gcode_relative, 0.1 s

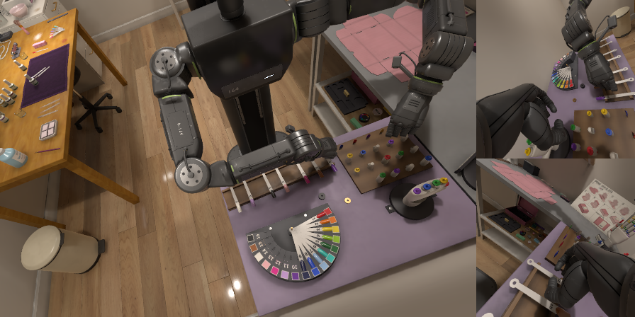R 331 139 62, -17 -2 -99, -2 100 -1, 6, tips 14 26 91, 15 53 92, 6 37 62, -8 34 55, -18 33 50. L 417 283 210, 0 0 -100, -59 80 0, 7, tips 14 -25 91, 15 -53 92, 6 -36 63, -8 -34 55, -18 -33 50. Base. Camera 684 -107 809, -51 -2 -86, 30 93 -20

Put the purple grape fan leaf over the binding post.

T1 G91 G1 X-4.9 Y4.3 Z-10.2 A0.0 B0.0 C0.0 S6.2
T2 G91 G1 X-0.3 Y0.3 Z0.1 A0.0 B0.0 C0.0 S6.3
